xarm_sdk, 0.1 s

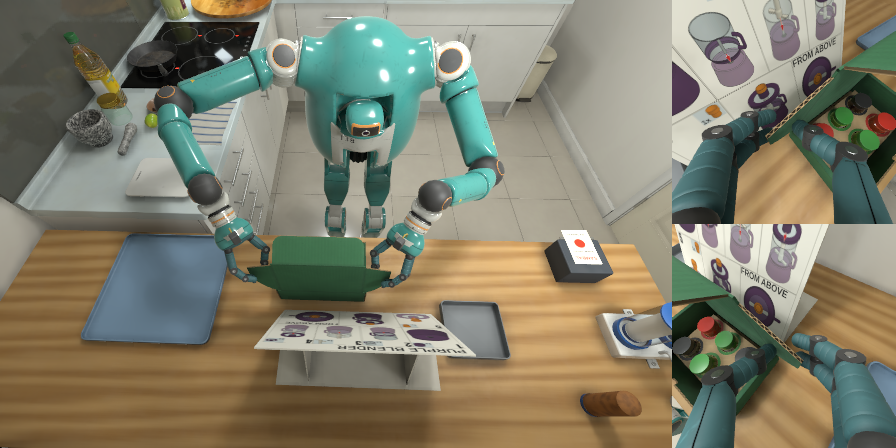R 592 -261 174, 55 45 -71, 64 -77 0, 17, tips 0 -17 146, 12 17 147, -12 18 147. L 591 50 171, 55 -45 -70, -63 -78 0, 17, tips 0 18 146, 12 -17 147, -12 -17 147. Base. Camera 889 -41 882, -53 -3 -85, -4 100 -1
right.set_servo_cartesian([592.1, -261.2, 174.4, 179.8, -44.8, 39.6])
right.set_gripper_position(117)
right.move_thumb(0.0, -17.0, 145.8)
right.move_index(11.5, 16.6, 146.6)
right.move_middle(-11.5, 18.2, 147.3)
left.set_servo_cartesian([591.5, 50.1, 170.6, 179.8, -45.2, -38.9])
left.set_gripper_position(116)
left.move_thumb(0.0, 17.5, 145.6)
left.move_index(11.5, -16.6, 146.6)
left.move_middle(-11.5, -16.9, 147.3)
base.move(0.0, 0.0, 0.0)

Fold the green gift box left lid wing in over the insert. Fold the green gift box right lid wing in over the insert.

right.set_servo_cartesian([588.8, -260.2, 173.7, 179.8, -47.5, 35.6])
right.set_gripper_position(94)
right.move_thumb(0.0, -17.0, 144.8)
right.move_index(11.5, 11.6, 146.6)
right.move_middle(-11.5, 18.4, 146.1)
left.set_servo_cartesian([588.0, 49.2, 171.0, 179.5, -48.3, -34.7])
left.set_gripper_position(98)
left.move_thumb(0.0, 18.5, 145.6)
left.move_index(11.5, -11.6, 146.6)
left.move_middle(-11.5, -17.2, 146.1)
base.move(0.0, -0.2, 0.0)
